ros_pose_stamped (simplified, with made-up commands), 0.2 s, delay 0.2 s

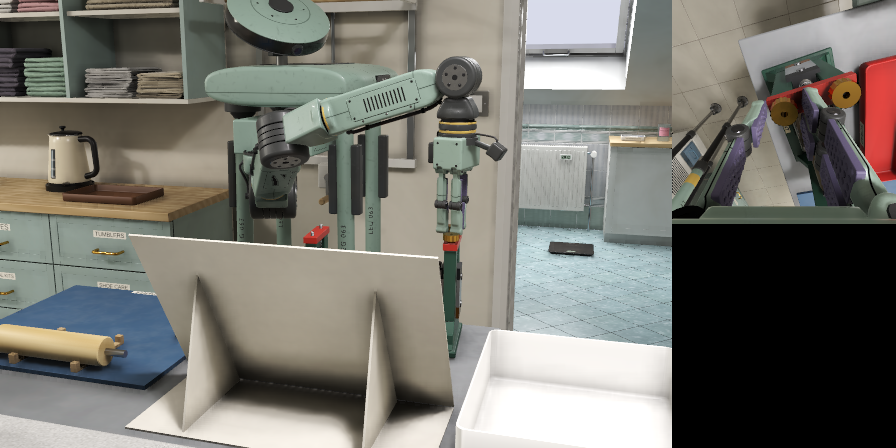R 547 492 1075, 0 0 -100, 98 -21 0, 34. Base. Camera 1814 730 1358, -92 -33 -22, -34 94 -1
pose: {position: {x: 0.5472, y: 0.4922, z: 1.0748}, orientation: {x: 0.779, y: 0.627, z: 0.000, w: 0.002}}
gripper: {position: 0.0338}
base: {forward: 0.0000, left: 0.0000, turn_left: 0.000}

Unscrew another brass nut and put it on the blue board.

pose: {position: {x: 0.5476, y: 0.4919, z: 1.0750}, orientation: {x: 0.978, y: 0.209, z: -0.001, w: 0.000}}
base: {forward: 0.0000, left: -0.0002, turn_left: 0.000}
